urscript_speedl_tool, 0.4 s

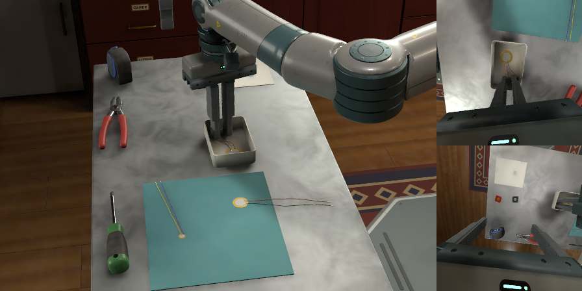R -126 634 1369, 0 100 0, 13 0 -99, 128. L -14 793 1160, 0 100 0, -91 1 -41, 14. Camera 813, -2 58 81, 100 3 0

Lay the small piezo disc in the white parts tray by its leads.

speedl(in_tool([0.000, 0.000, 0.000, 0.00, 0.00, 0.00]), a=5) # right
rq_move(0) # right
speedl(in_tool([0.000, 0.001, -0.032, 0.00, 0.00, 0.00]), a=5) # left
rq_move(228) # left
